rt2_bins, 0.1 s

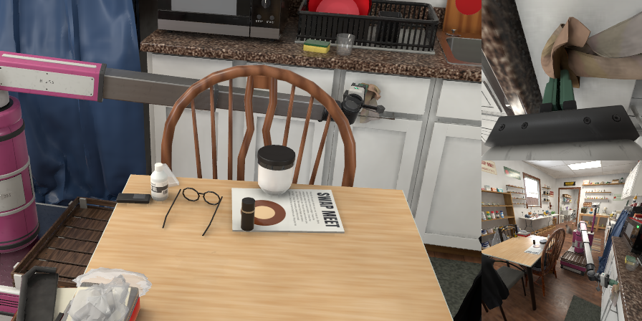R 1185 556 779, 26 94 21, 5 20 -98, 2. Camera 1086 -1605 1533, -15 88 -46, 98 18 3

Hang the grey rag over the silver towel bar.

0 128 128 125 115 133 128 255
